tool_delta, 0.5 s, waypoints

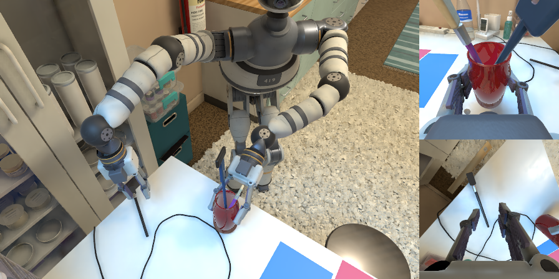R -218 648 407, 16 99 -5, 97 -15 17, 38. L 22 661 350, -49 37 -79, -85 0 52, 65. Camera 734, -2 74 68, 100 3 0

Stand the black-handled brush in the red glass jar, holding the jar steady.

R511478504515509471500 L500500500500500500491
